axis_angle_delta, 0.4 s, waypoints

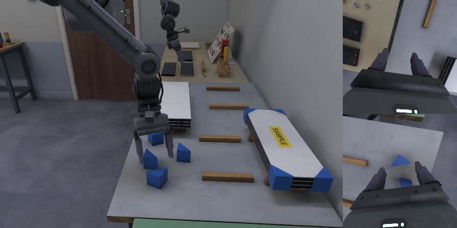R 311 -576 93, 15 -33 -93, -94 -35 -3, 79. L 368 282 158, 38 4 -93, 11 -99 1, 62. Base. Camera 389 -1183 554, -5 88 -46, 100 6 0

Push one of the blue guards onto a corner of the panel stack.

right position: 0.6 -1.5 -1.8; rotation: 0.31 0.95 0.02 1.9
left position: -0.1 0.0 0.0
base: 0.0 0.0 0.0
